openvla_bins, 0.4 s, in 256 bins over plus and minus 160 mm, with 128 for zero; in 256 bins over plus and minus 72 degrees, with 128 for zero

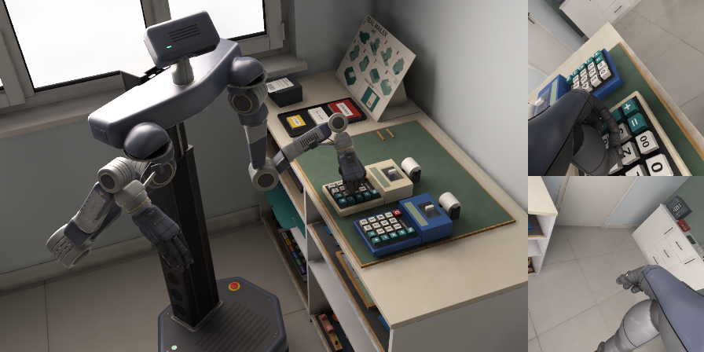R -231 187 1539, 8 78 62, 80 32 -50, 96, tips 15 -12 123, 21 106 124, 4 106 125, -13 107 122, -28 104 102. L 281 56 2079, 7 78 62, -33 -57 75, 0, tips 16 -41 106, 19 -51 107, 6 -46 61, -10 -44 55, -22 -42 50. Base. Camera 1406, -7 -78 -62

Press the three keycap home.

127 128 128 128 128 128 255 128 128 128 128 128 128 128 128 128 128 128 128 128 128 128 128 141 140 128 128 128 0 128 128 128 128 128 128 128 130 133 128 130 132 129 129 131 128 128 128
